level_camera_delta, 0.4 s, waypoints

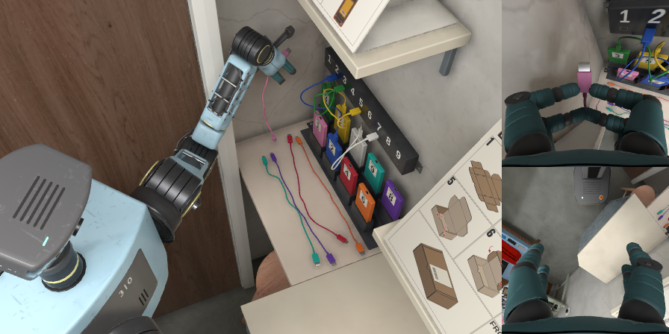R -129 675 122, 0 100 0, 49 0 87, 112, tips 19 -66 131, 19 66 131, -19 66 131, -19 -66 131. L 15 884 997, 26 76 59, 60 34 -72, 9, tips 19 11 108, 19 -14 109, -19 -5 107, -19 5 107. Base. Camera 1240, -5 80 60, 100 6 0

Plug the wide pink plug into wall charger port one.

R500500500 L553535513473513510491t500488491i500521482m500515485r500486486 B500500500
